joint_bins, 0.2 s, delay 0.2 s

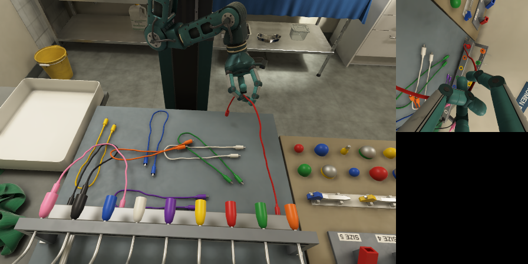R joints -68 -19 141 -9 -101 64, 292 208 1053, 83 18 -53, 56 -19 81, 21, tips 0 30 105, 15 9 152, 7 -4 136. Torso joints 824. Base. Camera 780 68 1526, -61 0 -79, -3 100 3

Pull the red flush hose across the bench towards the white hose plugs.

156 127 115 158 131 99 35 128 128 128 128 128 128 128 128 128 128 128 128 128
